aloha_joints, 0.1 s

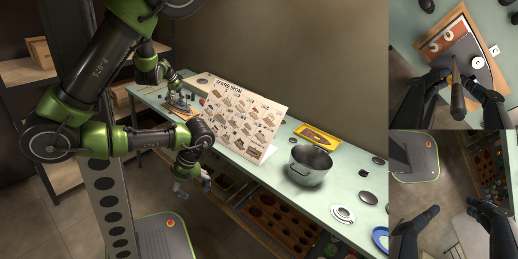R joints -3 -48 130 0 -104 1, 161 -216 152, 31 1 -95, 95 4 31, 49, tips 0 -34 146, 12 32 147, -12 32 147. L joints 68 1 79 40 -79 88, 288 551 55, -1 0 -100, 96 -28 -1, 14, tips 0 17 145, 12 -13 146, -12 -15 146. Torso joints 827. Base. Camera -28 -694 775, 28 76 -59, 95 -31 4
[1.185, 0.019, 1.380, 0.703, -1.371, 1.540, 0.11, 0.000, 0.017, 0.145, 0.012, -0.013, 0.146, -0.012, -0.015, 0.146, -0.051, -0.841, 2.273, 0.003, -1.817, 0.012, 0.39, 0.000, -0.034, 0.146, 0.012, 0.032, 0.147, -0.012, 0.032, 0.147, 0.827, 0.000, 0.000, 0.000]

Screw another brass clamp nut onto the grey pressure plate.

[1.170, -0.038, 1.442, 0.677, -1.160, 1.816, 0.13, 0.000, 0.018, 0.145, 0.012, -0.014, 0.146, -0.012, -0.016, 0.146, -0.047, -0.841, 2.273, 0.002, -1.817, 0.008, 0.39, 0.000, -0.034, 0.146, 0.012, 0.033, 0.147, -0.012, 0.033, 0.147, 0.827, 0.000, 0.000, 0.000]
